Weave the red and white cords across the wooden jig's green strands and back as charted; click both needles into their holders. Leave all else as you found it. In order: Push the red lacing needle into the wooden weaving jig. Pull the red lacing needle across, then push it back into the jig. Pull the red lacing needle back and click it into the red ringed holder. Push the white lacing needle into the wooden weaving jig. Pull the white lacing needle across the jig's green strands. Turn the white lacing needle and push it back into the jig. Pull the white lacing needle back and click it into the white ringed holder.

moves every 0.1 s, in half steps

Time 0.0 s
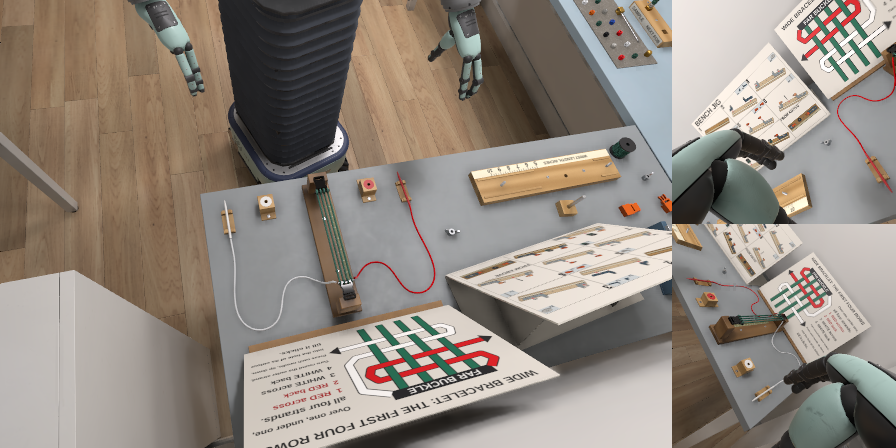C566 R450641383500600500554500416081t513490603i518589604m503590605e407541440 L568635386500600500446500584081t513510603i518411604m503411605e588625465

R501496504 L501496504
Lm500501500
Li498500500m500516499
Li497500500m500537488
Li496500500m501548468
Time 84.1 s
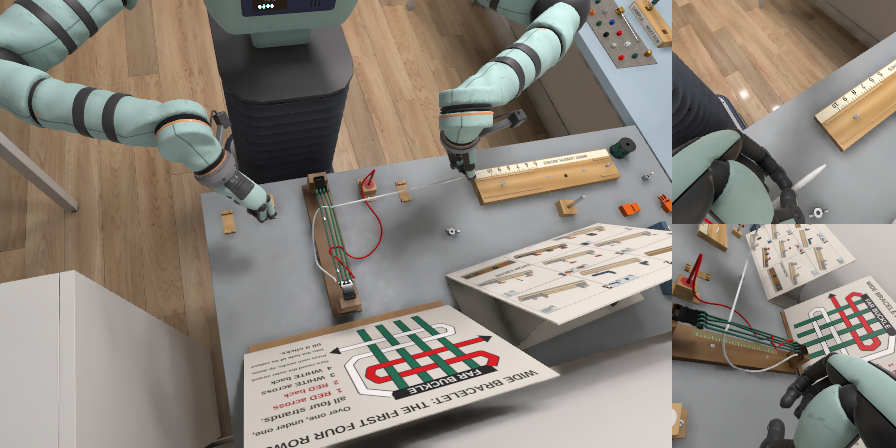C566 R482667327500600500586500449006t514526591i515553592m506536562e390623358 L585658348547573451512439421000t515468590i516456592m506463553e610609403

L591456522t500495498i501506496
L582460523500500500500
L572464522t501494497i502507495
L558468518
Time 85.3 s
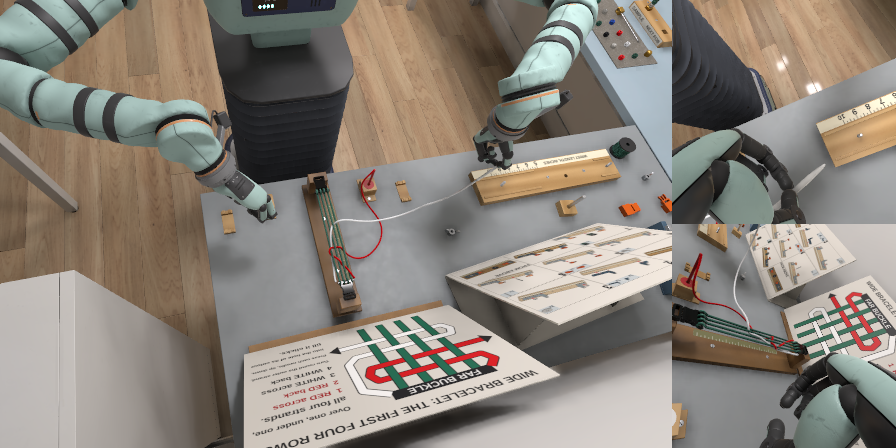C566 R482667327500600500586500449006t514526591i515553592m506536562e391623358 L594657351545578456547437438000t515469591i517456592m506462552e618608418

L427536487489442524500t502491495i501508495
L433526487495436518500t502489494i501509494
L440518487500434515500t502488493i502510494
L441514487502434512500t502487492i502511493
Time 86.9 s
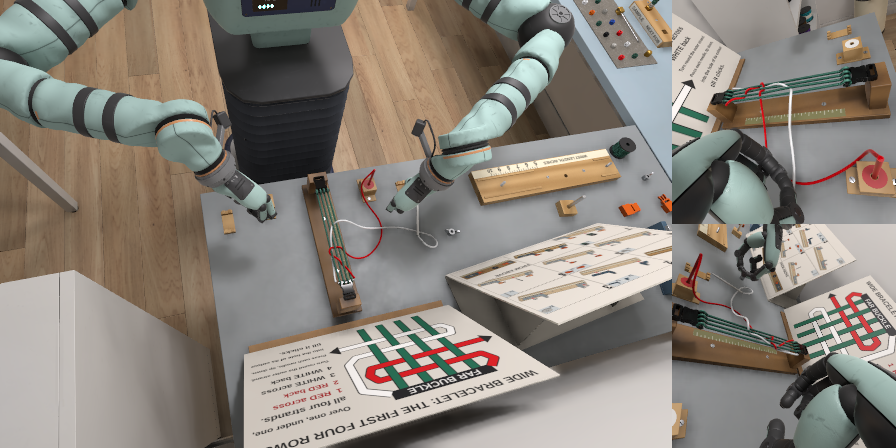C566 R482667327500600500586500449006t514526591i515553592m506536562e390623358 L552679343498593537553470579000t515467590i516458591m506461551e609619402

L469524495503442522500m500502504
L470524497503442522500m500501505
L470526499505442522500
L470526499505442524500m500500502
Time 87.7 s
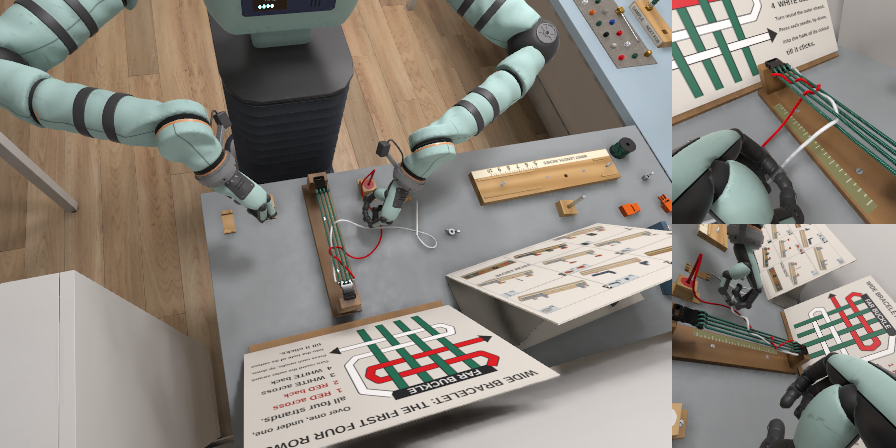C566 R482667328500600500586500449006t514526591i515553592m506536562e391623358 L536690340442579518490471595000t515467590i516457591m506463557e610630406

L467512496496490526500
L478508496494498521500
L487504498495500512500i501503499
Lt501494497i501506496
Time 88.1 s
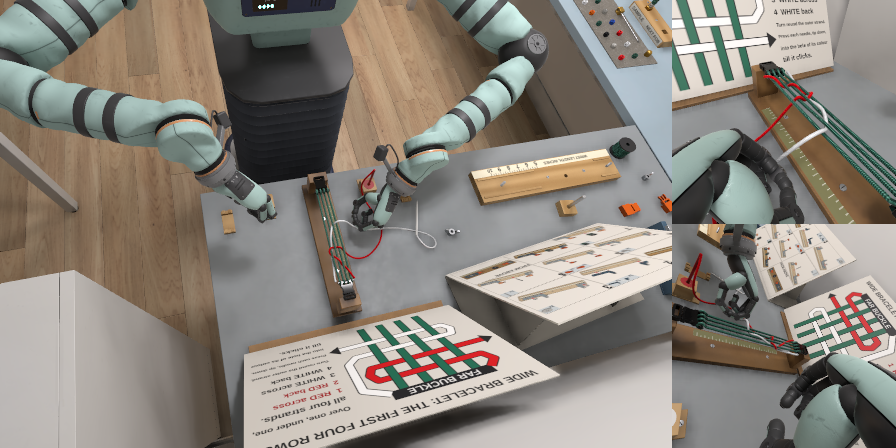C566 R482667327500600500586500449006t514526591i515553592m506536562e391623358 L531692339432572514492473596000t515467590i517458591m506463557e609636407

L497498503t501490494i502510493m500500499
Lt502488494i502511493m500500498
hold
Lm500500498
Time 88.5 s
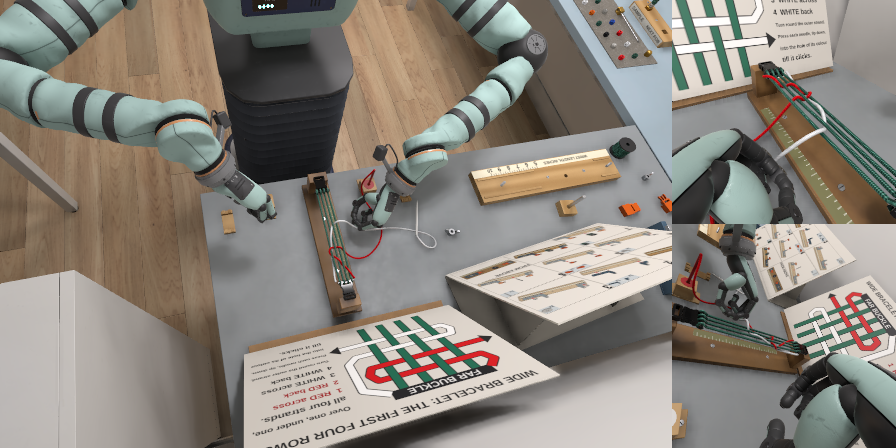C566 R482667327500600500586500449006t514526591i515553592m506536562e391623358 L531692339432572514492473596000t514466590i516459591m506463555e609636407

Lm500500498
hold
L498498501m500499498
hold
L499496503
hold
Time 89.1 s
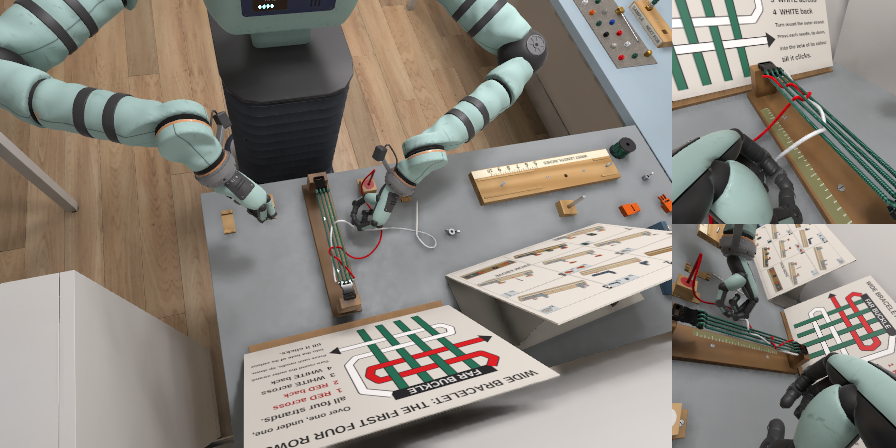C566 R482667327500600500586500449006t514526591i515553592m506536562e391623358 L531692339432572514492473596000t514466590i516459591m506462553e609637407

hold
L504484501t502490494i502509493m500500501
L508470500500502500500t502497497i501501497m500502503
L516460499496512495500t501505500i499491500m500501505
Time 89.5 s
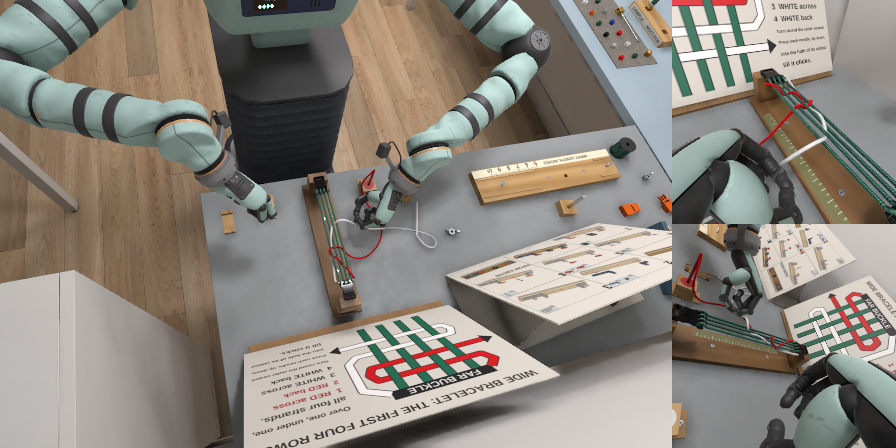C566 R482667327500600500586500449006t514526591i515553592m506536562e391623358 L532688338433572515493473596000t514466590i517458590m506463554e610634407

L523458499491524486500t501508501i498488501m500500505
L532466501484540476500t500508501m500500505
L535476499480552469500m499500505
L537480499477558465500
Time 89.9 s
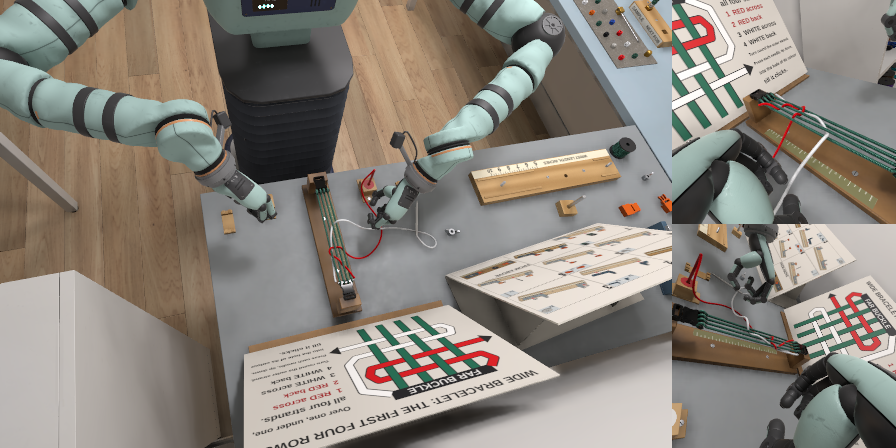C566 R482667327500600500586500449006t514526591i515553592m506536562e391623358 L540682338455586523520485597006t514474590i515447592m505463561e611627407

L536480501477560465500
L536482501477560465500m500500501
L536484501477560465500
L537488505478560463500
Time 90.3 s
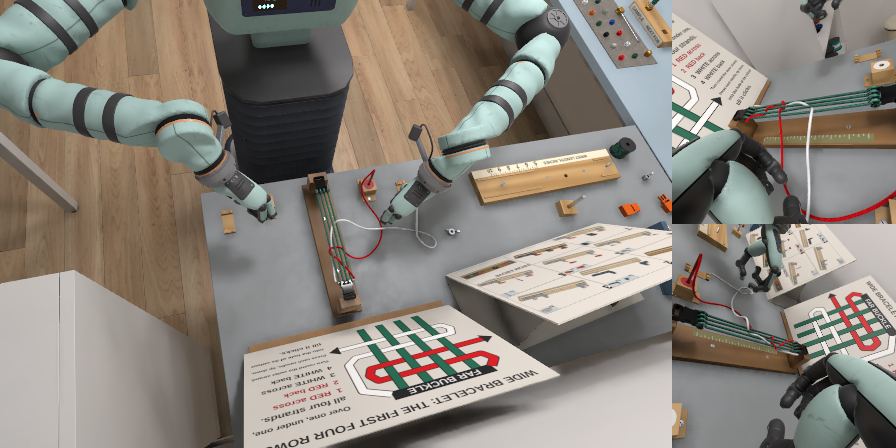C566 R482667327500600500586500449006t514526591i515553592m506536562e391623358 L549679338489597520558490581007t514475590i515446592m505463562e611623406

L536494508479560467500
L538502509483562480500
L541512510489566493500
L546524513495568504500
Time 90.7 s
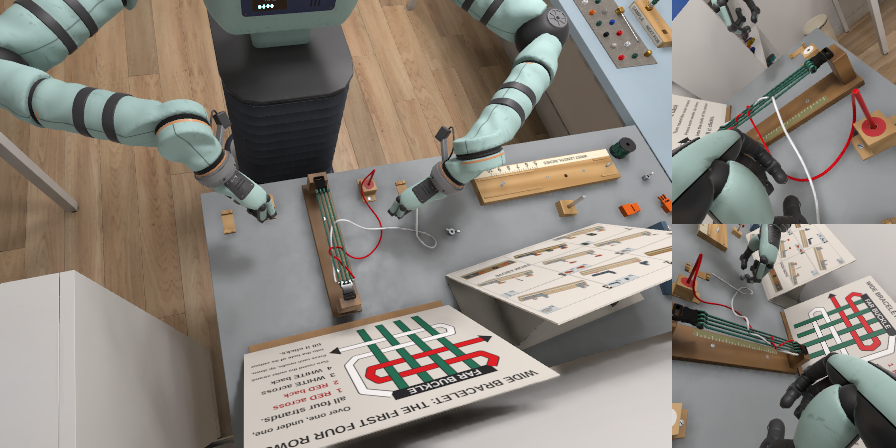C566 R482667328500600500586500449006t514526591i515553592m506536562e391623358 L559681339508599508588489546007t514475590i515446592m505463562e612625407

L547530515499570511500
L543534516502572514500
L541536517502568514500
L529536512501548510500
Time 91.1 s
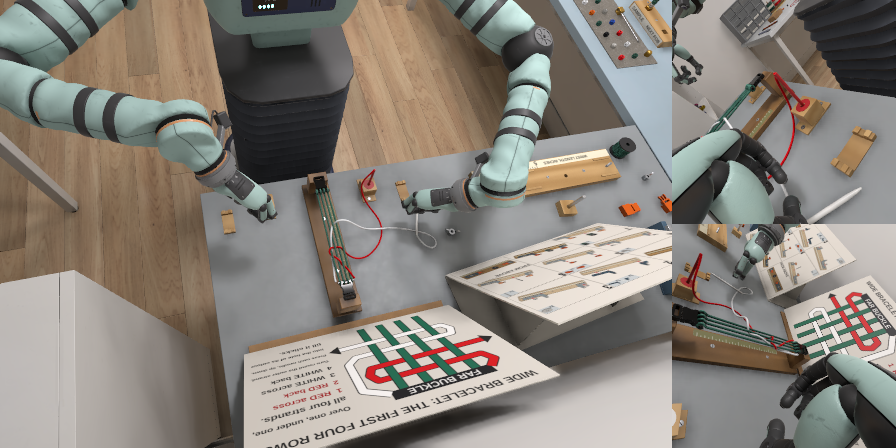C566 R482667327500600500586500449006t514526591i515553592m506536562e391623358 L568690342501600507600499497007t514475590i515446592m505463562e609633405

L516534510501528504500
L506524506500512500500
L501514504
hold
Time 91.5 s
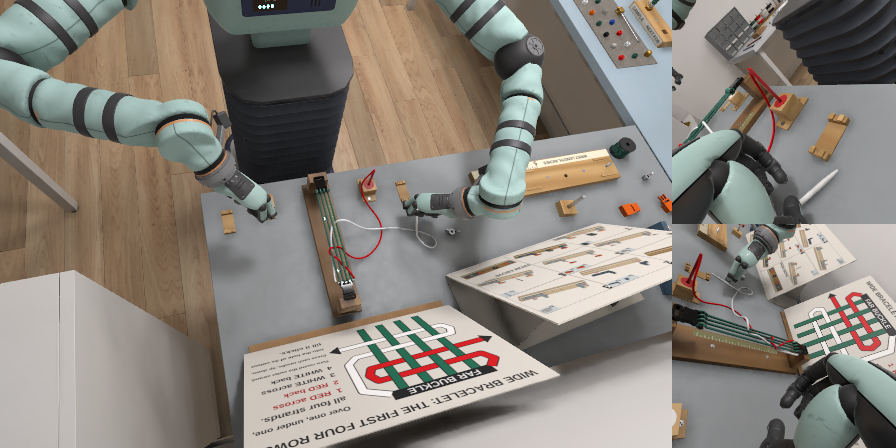C566 R482667328500600500586500449006t514526591i515553592m506536562e390623358 L569695343500600507599501489007t514475590i515446592m505463562e607637404

hold
hold
L499506503
L499516503
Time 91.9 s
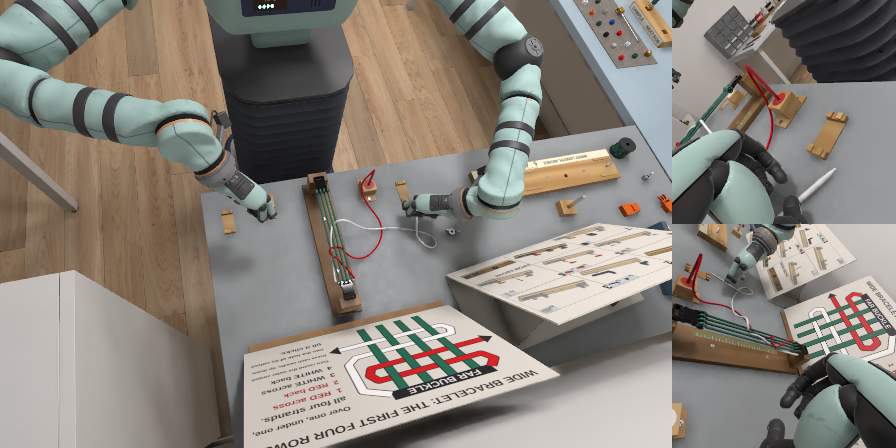C566 R482667327500600500586500449006t514526591i515553592m506536562e391623358 L569696343501600507599500489007t514475590i515446592m505463562e607637404

L501520504
L499516504
L499510503
L499506503
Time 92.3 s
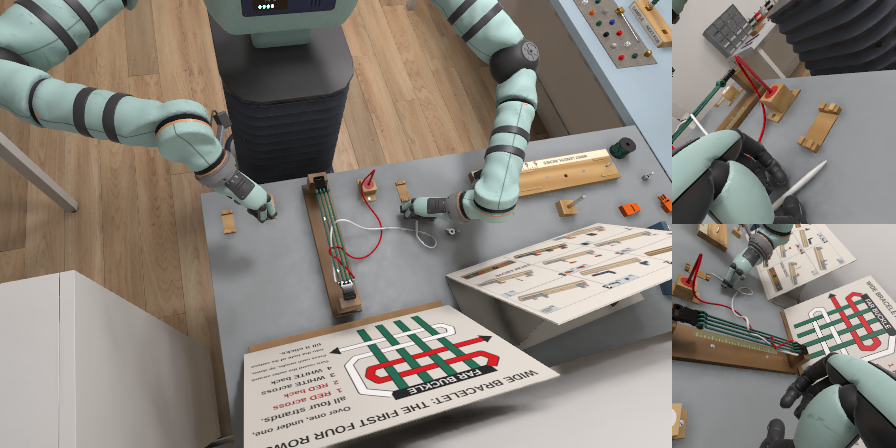C566 R482667327500600500586500449006t514526591i515553592m506536562e391623358 L569700343500600507599500489007t514475590i515446592m505463562e606639404

hold
L501498502
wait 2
Lt500498500i500503500
Lt501495500i501505500
Li501505500
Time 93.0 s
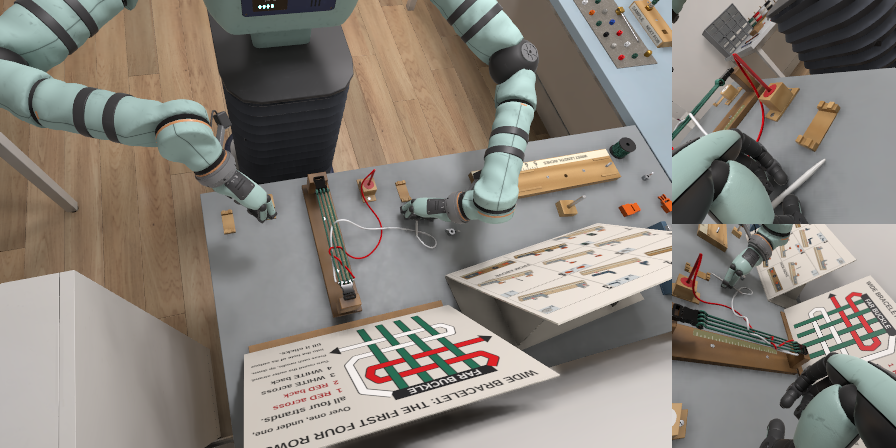C566 R482667327500600500586500449006t514526591i515553592m506536562e391623358 L569700343501600507599500489004t514473590i515448592m505463562e606640404

Lt500497500i501506500
Lt500498500i501506500
Lt500498500i501506499
Lt500497500
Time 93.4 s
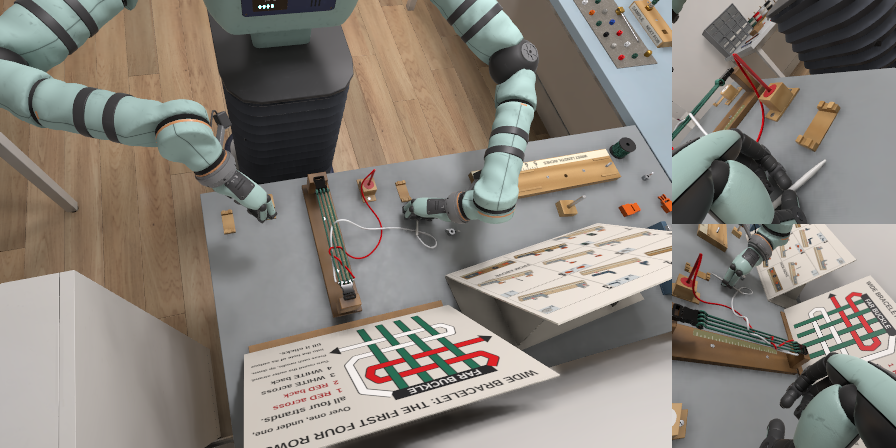C566 R482667327500600500586500449006t514526591i515553592m506536562e391623358 L569700343501600507599500489000t515469591i516455592m505463562e606640404

Lt500501499i500501499
Lt500497497i500504497m500500499
Lt500497498i500503498m500500498
Li500503499m500500497
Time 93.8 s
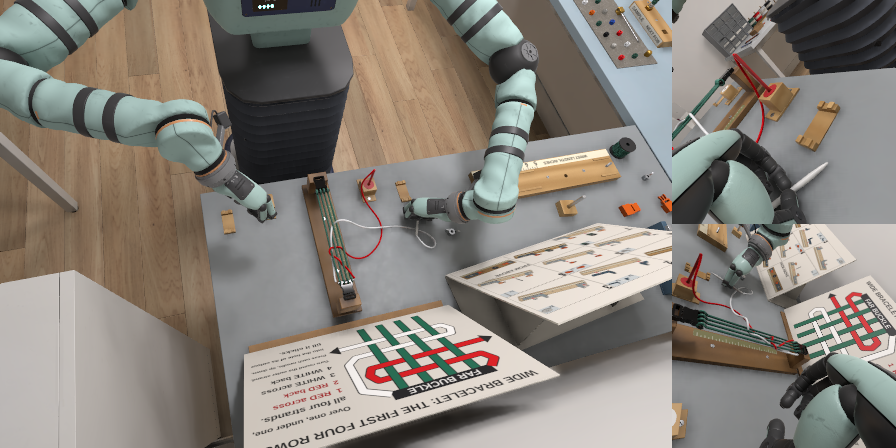C566 R482667327500600500586500449006t514526591i515553592m506536562e391623358 L569700343501600507599500489000t515469590i516456591m505463561e606640404

Lt501496499i501504499
Lt501495498i501505498m500500498
Lt501494498i501506497m500500498
Lt501493497i501506496m500500498
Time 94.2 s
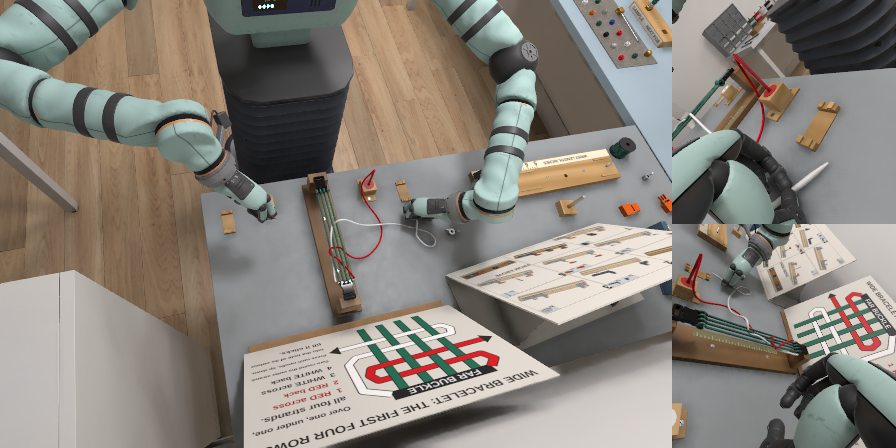C566 R482667327500600500586500449006t514526591i515553592m506536562e391623358 L569700343501600507599500489000t515469590i516457592m505463558e606640404

L499496503i502507496m500500498
L499488503t501492496m500500498
L498478501t501491496i502508495
L491464492495496497500t501490495i502509494m500500498
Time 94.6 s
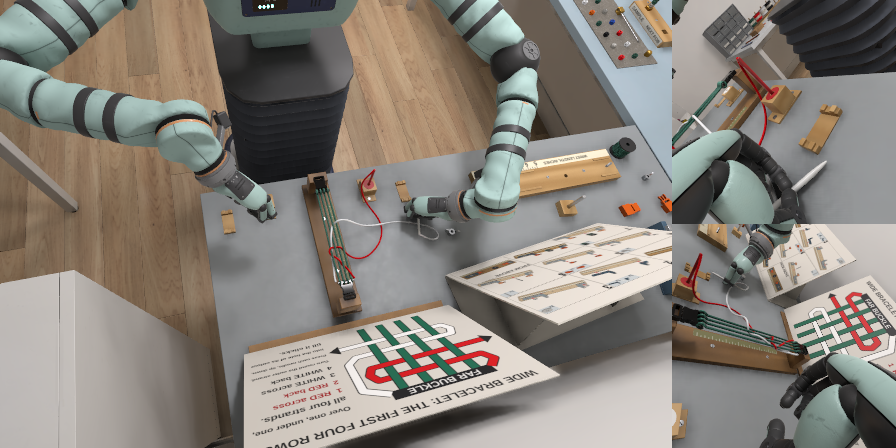C566 R482667327500600500586500449006t514526591i515553592m506536562e391623358 L569698343501600507599500489000t515469591i516457592m505463556e606639404

L478452482488488495500
L462444464477478494500t501489494i502510494m500499498e508472500
L447440450468470491500
L440438441465466488500t501488493i502511493
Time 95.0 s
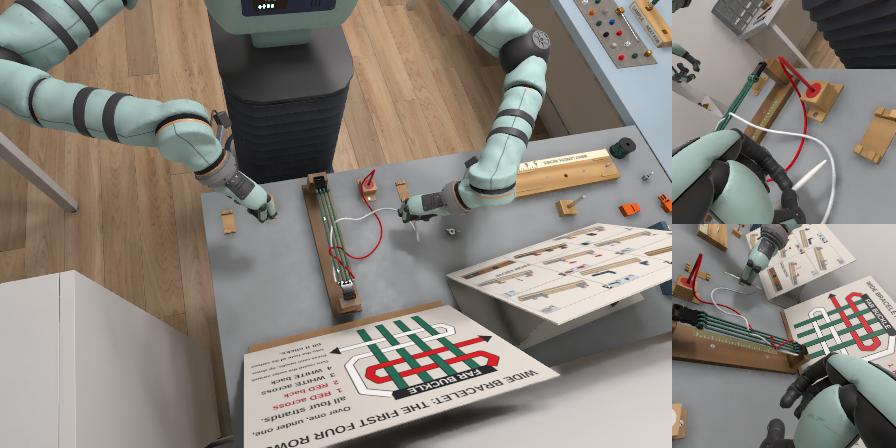C566 R482667328500600500586500449006t514526591i515553592m506536562e390623358 L562687335506599492600494504000t515469591i516457592m505462554e608633404

L437438440463466488500
L437444438464466490500
L435448439464466490500
L432458435463474488500
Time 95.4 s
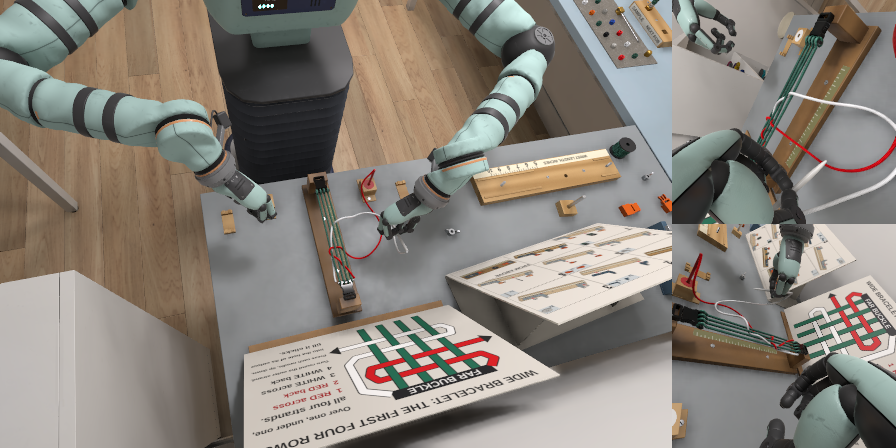C566 R482667327500600500586500449006t514526591i515553592m506536562e391623358 L549675320520593470594490532000t515469591i516457592m505462554e605627398

L430470430463482488500
L431480425463486488500
L431488425464488486500
L432492431467488487500
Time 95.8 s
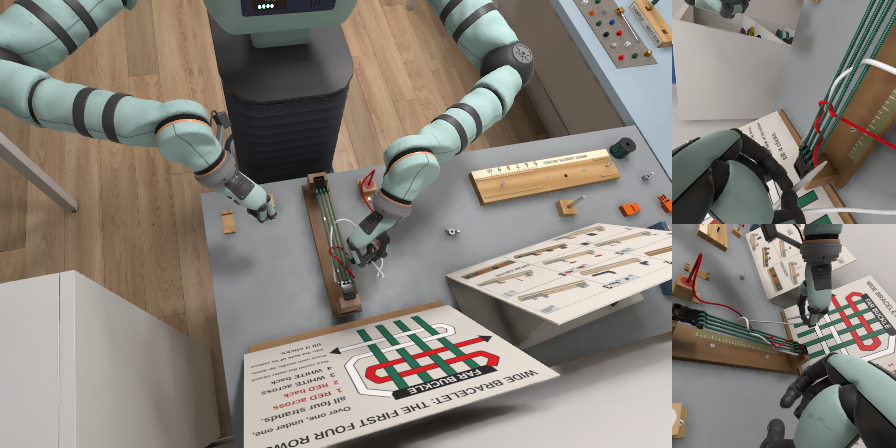C566 R482667327500600500586500449006t514526591i515553592m506536562e391623358 L534671303533580450589492545000t515469591i516457592m505462554e592630387

L440496441469490489500
L460506464479494494500
L479516488
L491516499
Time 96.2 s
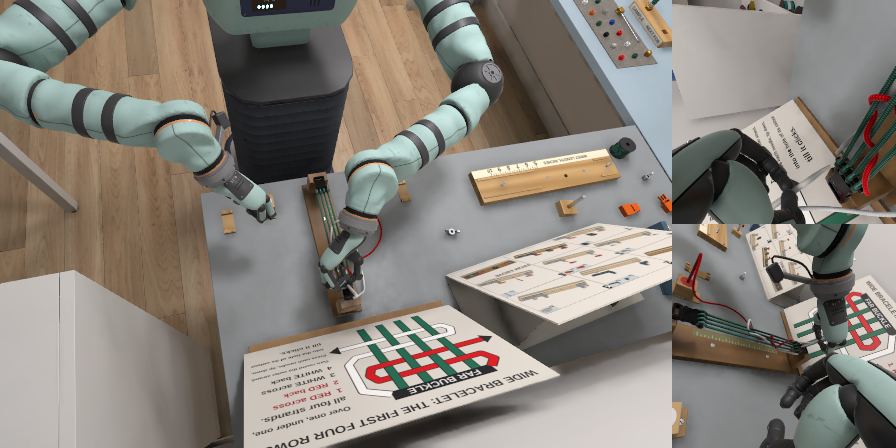C566 R482667327500600500586500449006t514526591i515553592m506536562e391623358 L525672294539571441586494550000t514469591i516457592m505462554e581634382

L496508501
hold
hold
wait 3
L503498503
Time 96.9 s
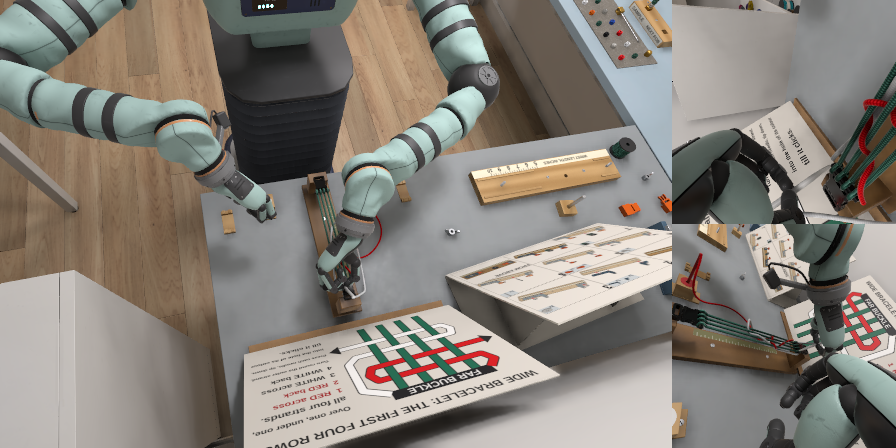C566 R482667327500600500586500449006t514526591i515553592m506536562e390623358 L524673294539570441586495550000t514469591i516457592m505462554e580635382

hold
L503496503
hold
hold
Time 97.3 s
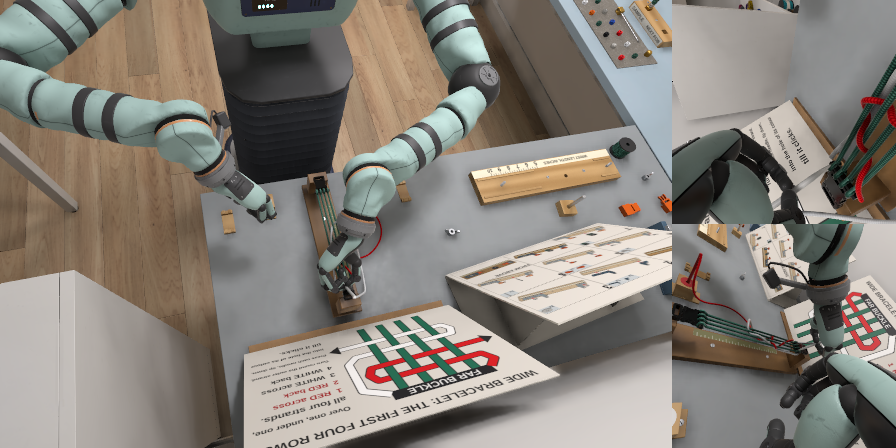C566 R482667327500600500586500449006t514526591i515553592m506536562e390623358 L525673294539570441586494550000t514469591i516457592m505462554e580635382

L498500507506498505500
L497506511511498507500
L498510513508498504500
L496512514
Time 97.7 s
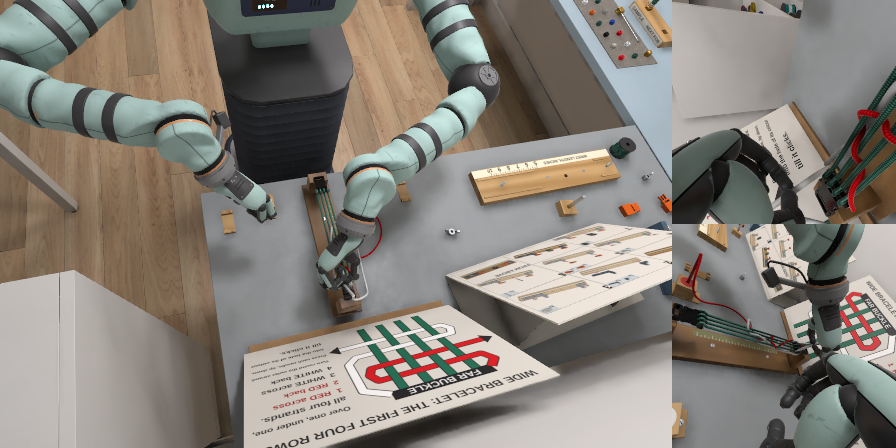C566 R482667327500600500586500449006t514526591i515553592m506536562e390623358 L524675295538574445586495551000t514469591i516457592m505462554e580636382

L495512516t502487492m500500499
L493512517
L491508518
L489506520
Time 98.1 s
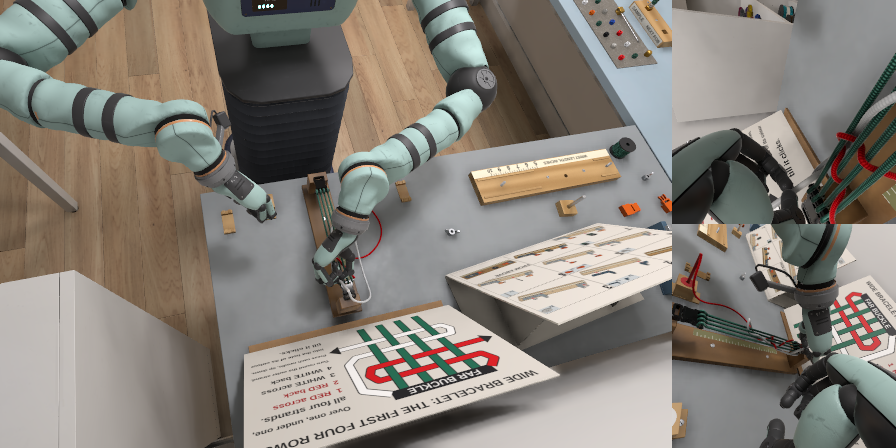C566 R482667327500600500586500449006t514526591i515553592m506536562e390623358 L522678298538574445586495551000t514469591i516457592m505462553e580638383

L488504523
L486502523
L488500529
L489498533
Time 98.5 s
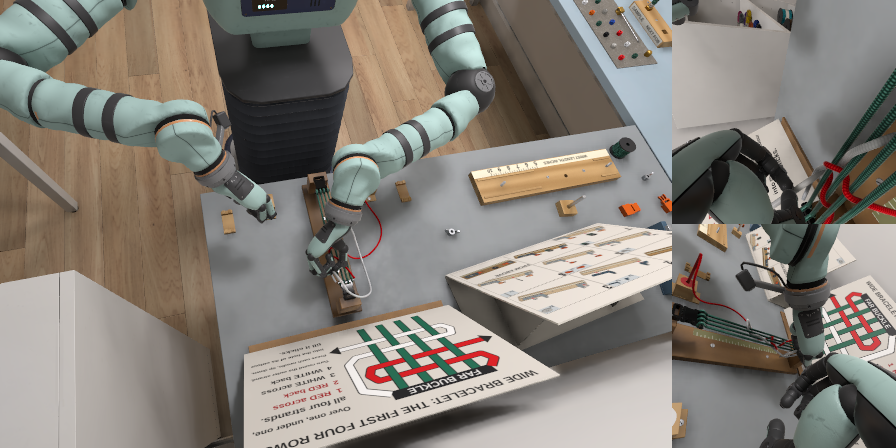C566 R482667327500600500586500449006t514526591i515553592m506536562e390623358 L519680303538574445586495551000t514469591i516457592m505462553e581640384

L492496534
L492496536
L492498536
L493498531
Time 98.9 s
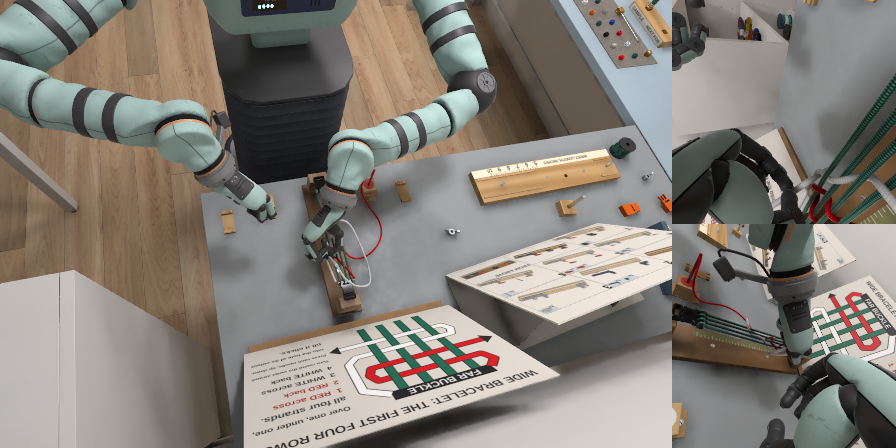C566 R482667327500600500586500449006t514526591i515553592m506536562e390623358 L517680311538574445586495551000t514469591i516457592m505462553e583642386

L495496525
L497496518
hold
hold
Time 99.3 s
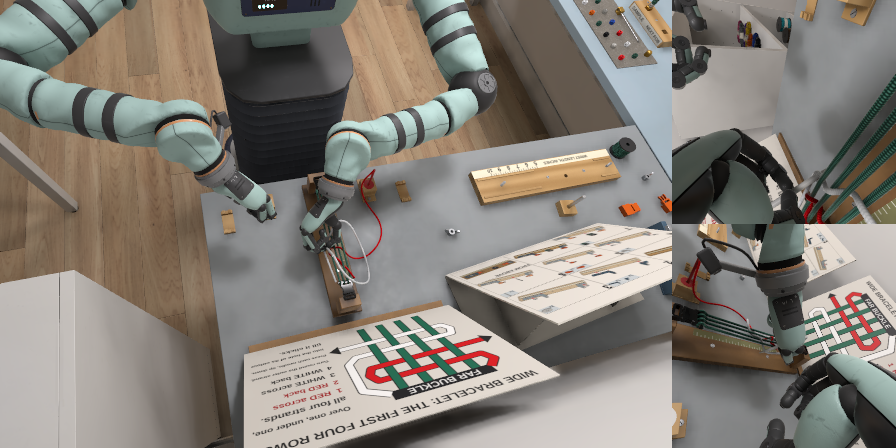C566 R482667327500600500586500449006t514526591i515553592m506536562e390623358 L517680314538574445586495551000t514469591i516457592m505462553e583643387

hold
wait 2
L499496503
hold
hold
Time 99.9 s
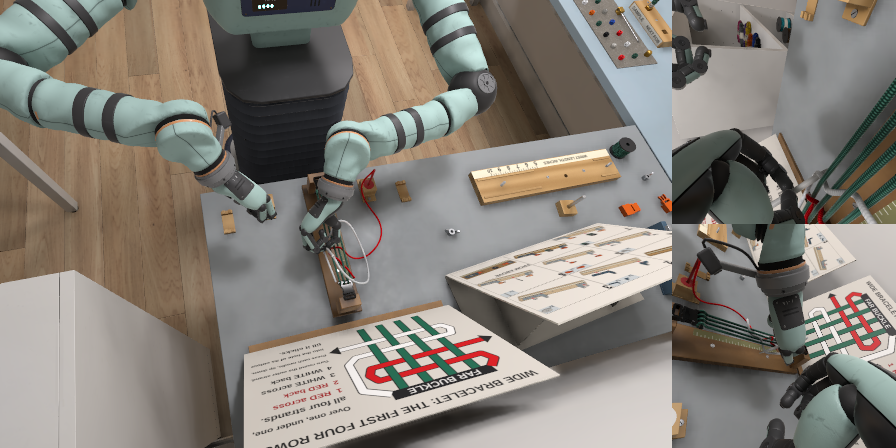C566 R482667327500600500586500449006t514526591i515553592m506536562e390623358 L516679314538574445586494551000t514469591i516457592m505462553e583643387

hold
hold
hold
L501490497
L502482493
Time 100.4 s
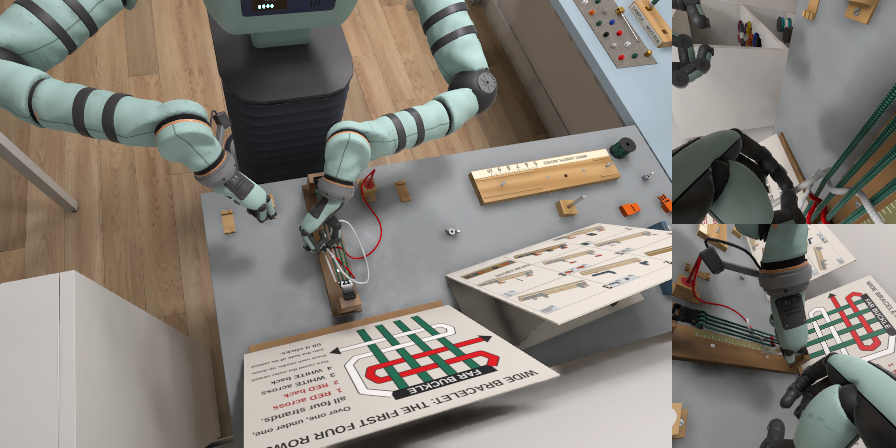C566 R482667327500600500586500449006t514526591i515553592m506536562e390623358 L516678313538574445586494551000t514469591i516457592m505462553e583643386

L506474486
L509470482503498501500
L513470490508488506500
L520476498516476512500e497476490
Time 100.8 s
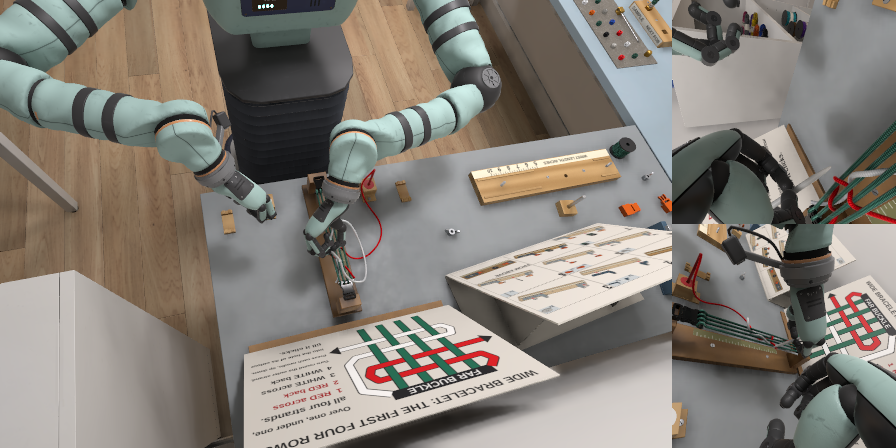C566 R482667327500600500586500449006t514526591i515553592m506536562e390623358 L519673310538578451583495556000t514469591i516457592m505462553e583639385

L525484505526466517500
L529488512533458519500
L532490515536454520500t503487492
L533492517534452521500
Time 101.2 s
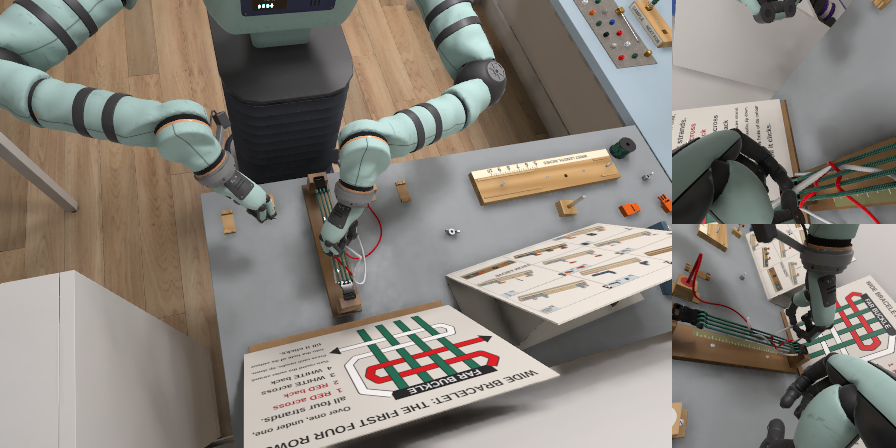C566 R482667327500600500586500449006t514526591i515553592m506536562e391623358 L525672313536592484562489578000t514469591i516457592m505462553e582634383

L533500525531452524500
L533506532528452529500
L533514540525452532500
L535518544523452533500
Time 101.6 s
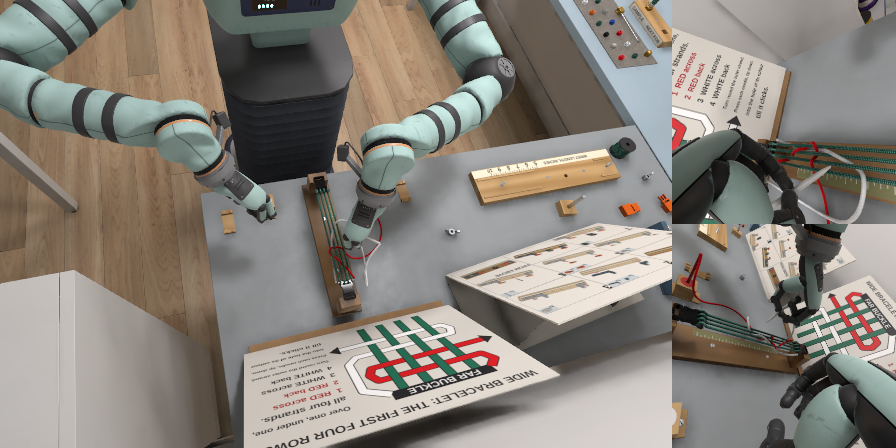C566 R482667327500600500586500449006t514526591i515553592m506536562e390623358 L531675322515598513534482592000t514469591i516457592m505462553e587634386

L535520546523452533500
L533522544521452535500
L528524544518452536500
L522528543514454538500
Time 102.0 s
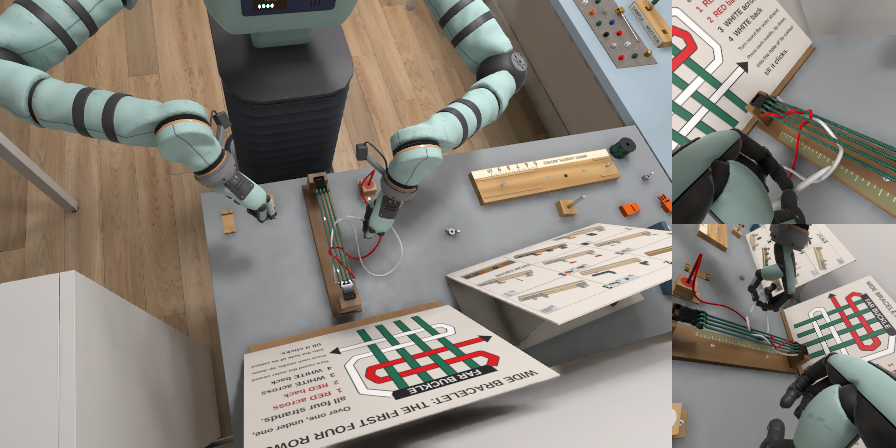C566 R482667327500600500586500449006t514526591i515553592m506536562e390623358 L537680331480594527505474596000t514469591i516457592m505462553e597639395

L515534541510454539500
L511538541506454540500
L502536535502458539500
L494532527500464540500
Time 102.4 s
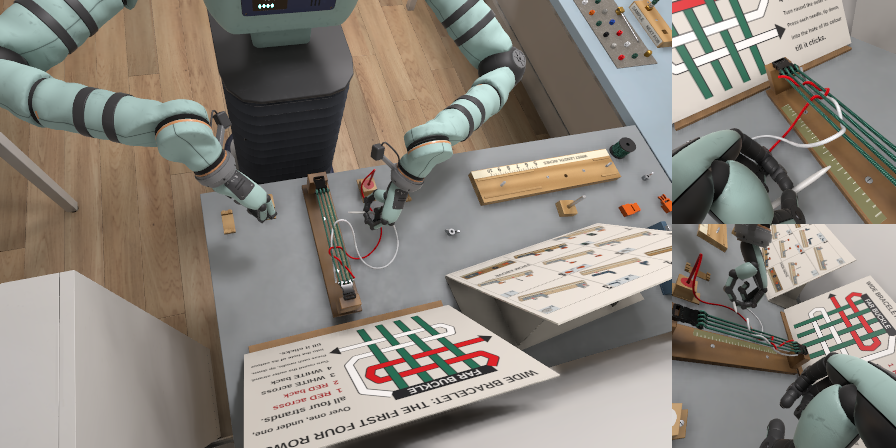C566 R482667328500600500586500449006t514526591i515553592m506536562e390623358 L537688339446582518482468593000t514469591i516457592m505462553e605648408

L481524514498480534500
L473516502496494528500
L476510497496500520500
L485504498495500512500
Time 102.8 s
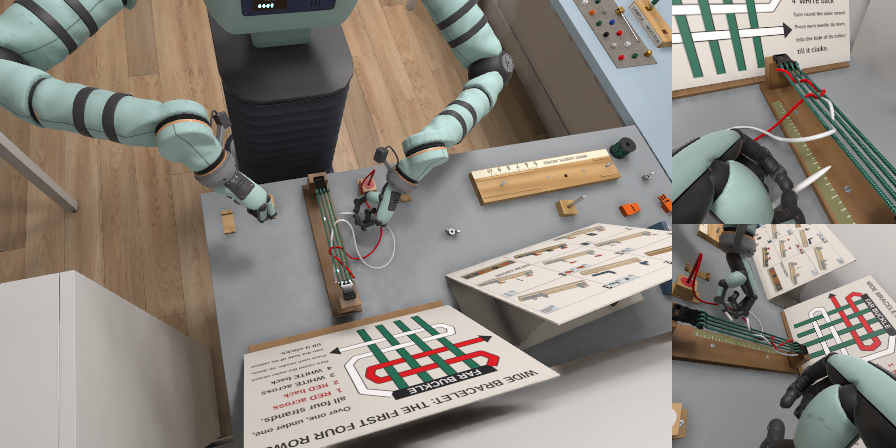C566 R482667327500600500586500449006t514526591i515553592m506536562e391623358 L532692339430570513483467593000t514469591i516457592m505462553e604656415

hold
hold
hold
L489500499498502507500
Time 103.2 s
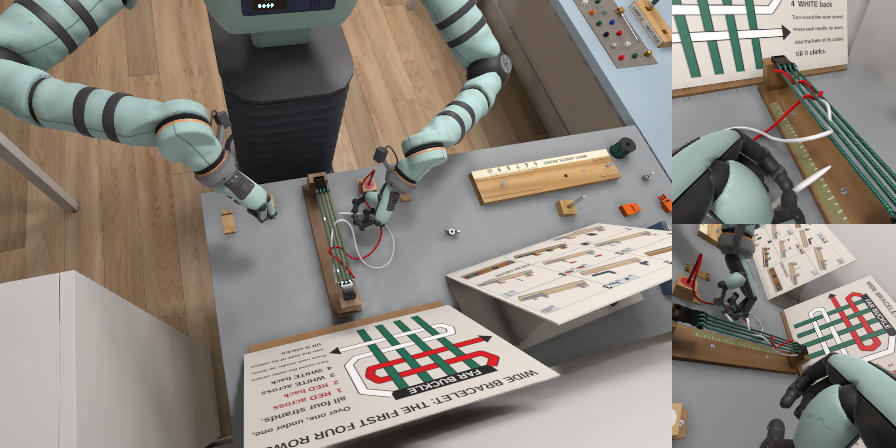C566 R482667328500600500586500449006t514526591i515553592m506536562e391623358 L531692339429569512484467593000t514469591i516457592m505462553e603658416

L477502494493504513500
L480500496493504513500
L485498498497502509500
L492494500497500509500
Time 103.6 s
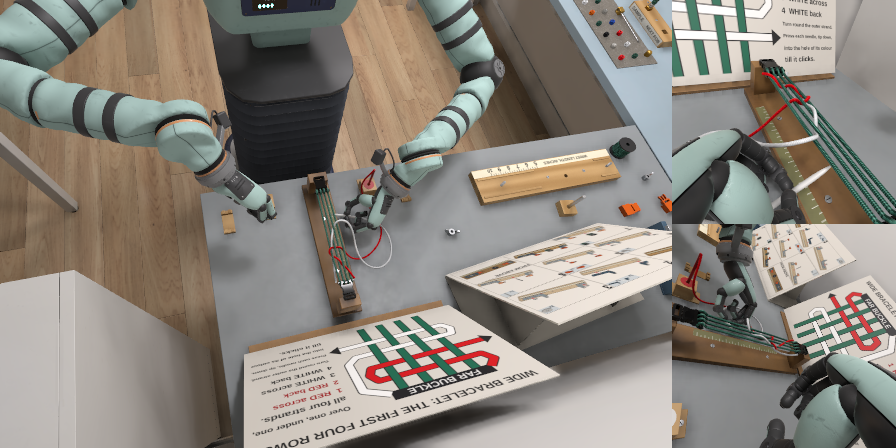C566 R482667327500600500586500449006t514526591i515553592m506536562e391623358 L527692338423563511489469594000t514469591i516457592m505462553e601661416

L496490501497500509500
L499486503498500507500
L501486502
L496486501
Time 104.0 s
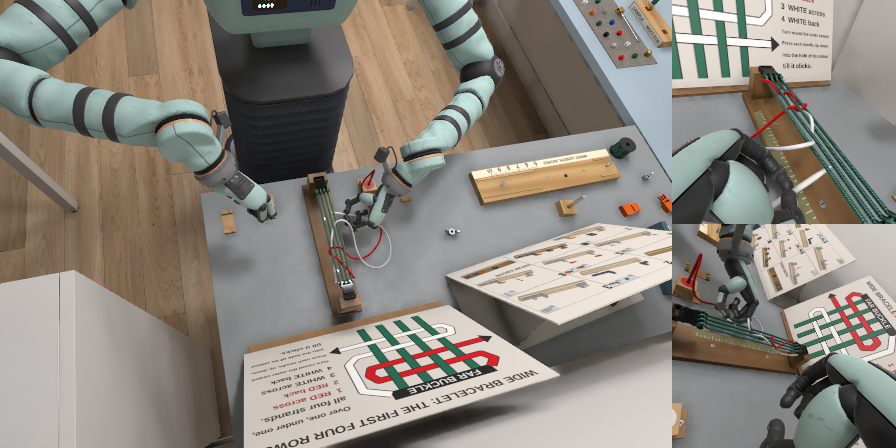C566 R482667327500600500586500449006t514526591i515553592m506536562e391623358 L527690338421560510490470595000t514469591i516457592m505462553e601661417

L494486500
L492488500t502487493i503512491
L490490501
L492492500499500498500
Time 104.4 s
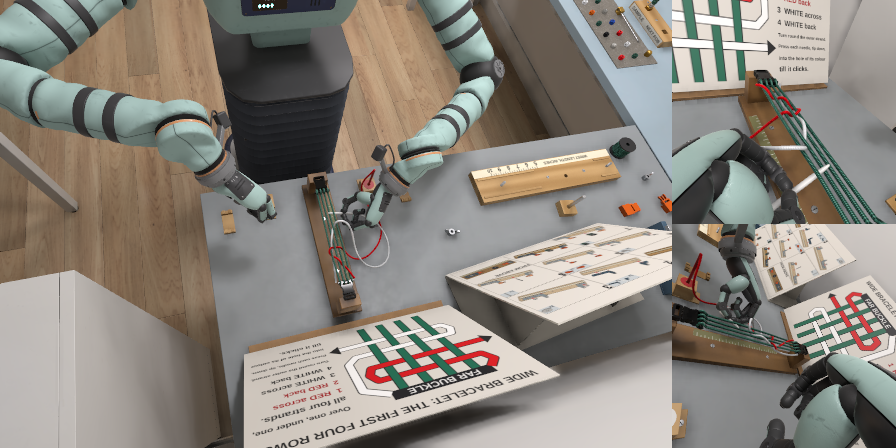C566 R482667327500600500586500449006t514526591i515553592m506536562e391623358 L525688337421560510490470595000t514469591i516457592m505462553e601661416

L494492500501500496500
L496490501505500488500
L501490504506500477500
L503490503507500469500
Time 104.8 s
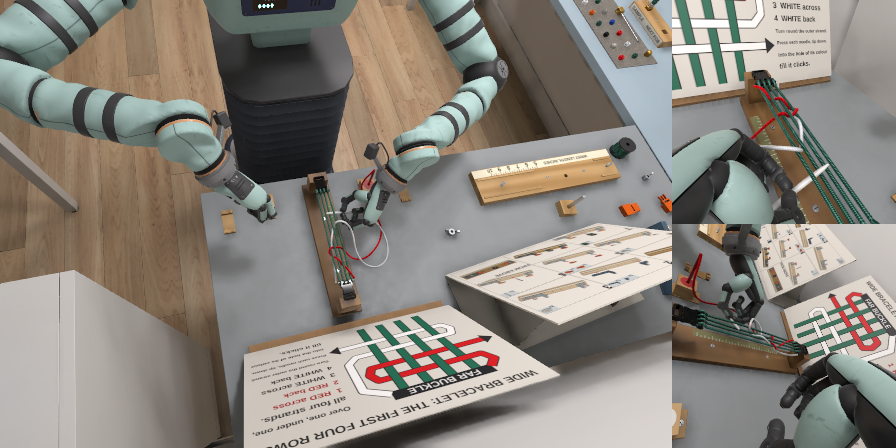C566 R482667327500600500586500449006t514526591i515553592m506536562e391623358 L525687337429569512486468594000t514469591i516457592m505462553e601658412

L505490503508500466500
L505490503508500466500
L505488503508500466500
L505488503508500466500
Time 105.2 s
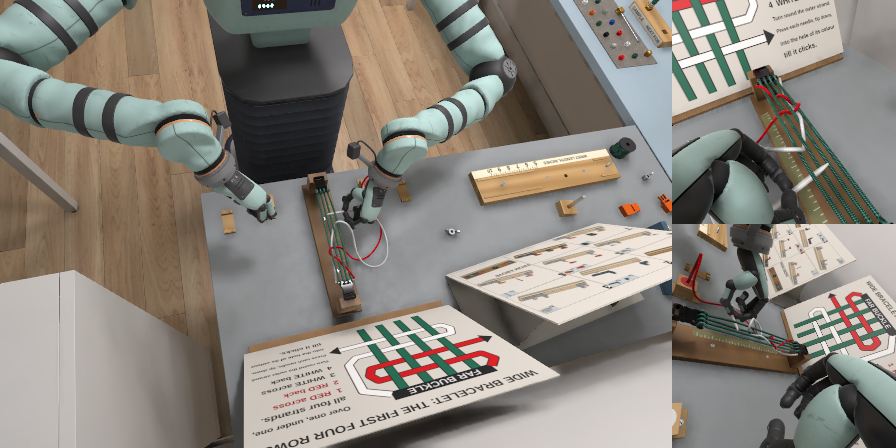C566 R482667327500600500586500449006t514526591i515553592m506536562e391623358 L526686338449584517477467592000t514469591i516457592m505462553e600649403

L505488503508500466500
L503488503508502466500
L501488502508502466500
L501488502510500465500
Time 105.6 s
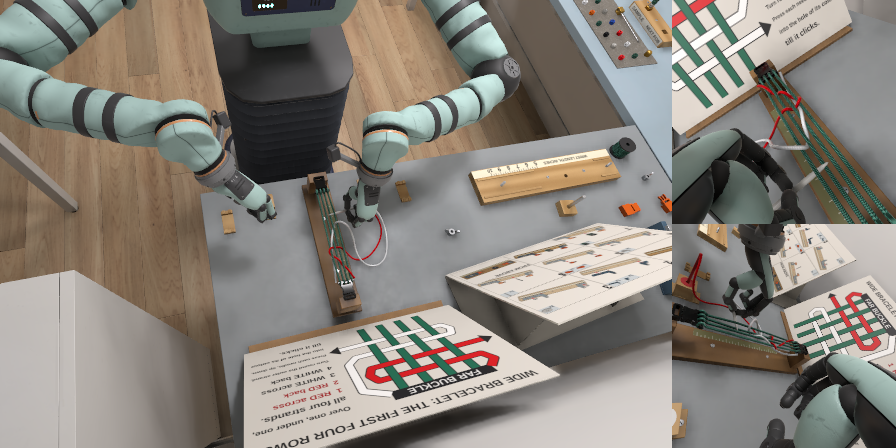C566 R482667327500600500586500449006t514526591i515553592m506536562e391623358 L528684338472593523469468590000t514469591i516457592m505462553e595641394

L499488503510500464500
L494490502508500464500
L489490499508500464500
L485490498510500464500
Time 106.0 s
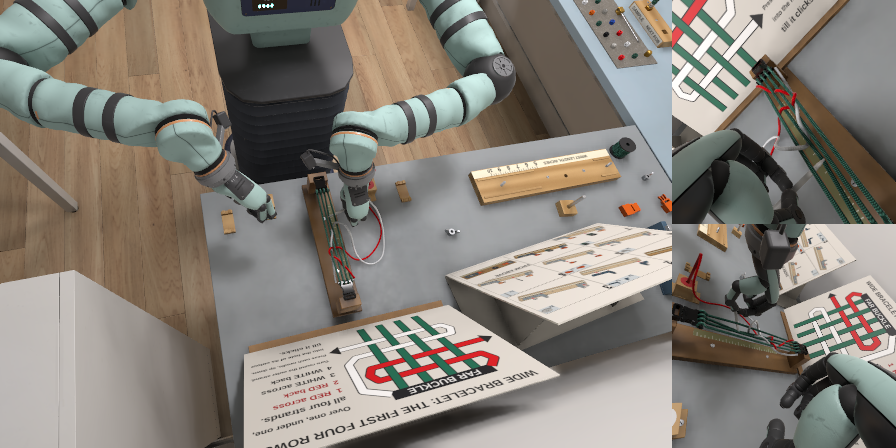C566 R482667327500600500586500449006t514526591i515553592m506536562e391623358 L527683338498595530461472588000t515468591i516457592m505462553e586632384

L485490498507500469500
L489494499501500491500
L496500501497500516500
L504506505492500530500
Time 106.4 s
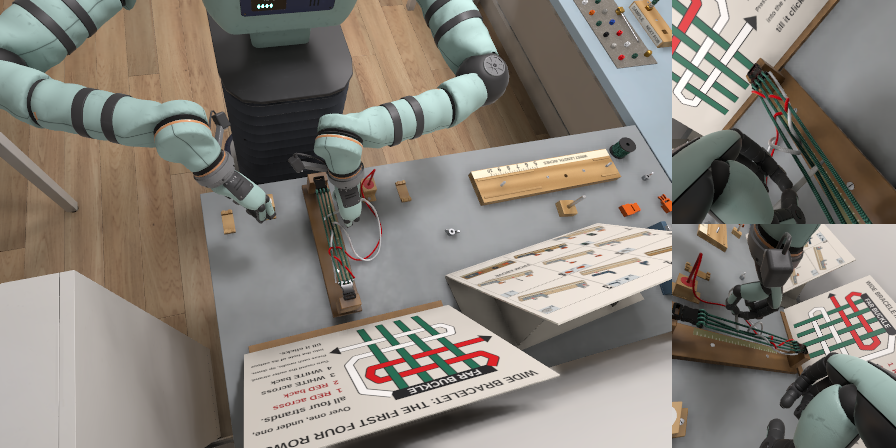C566 R482668327500600500586500449006t514526591i515553592m506536562e391623358 L525683337499595530460472587000t515468591i516457592m505462553e581629381

L506508505492500534500e545550536
L505508503492500536500
L505508503490500536500
L508508504490500536500
